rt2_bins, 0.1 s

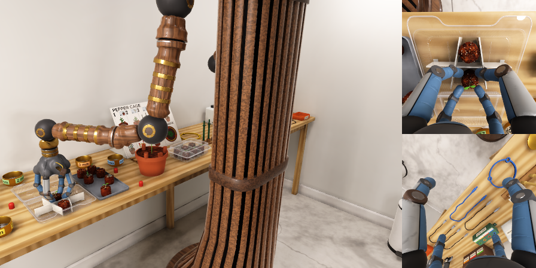R 280 -777 257, 1 0 -100, 100 -7 1, 195, tips 0 -110 179, 109 0 179, 0 109 179, -109 0 179. L 424 587 43, 0 0 -100, -70 72 0, 47, tips 0 33 179, 32 0 179, 0 -33 179, -33 0 179. Base. Camera -740 989 702, 64 -70 -33, -73 -68 3

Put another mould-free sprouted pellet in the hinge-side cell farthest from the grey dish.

0 128 128 128 128 128 128 0 128 128 128 128 128 128 128 128 128 128 128 128 129 128 129 128 128 128 194 128 128 128 128 128 128 128 128 128 128 128 128 128 128 128
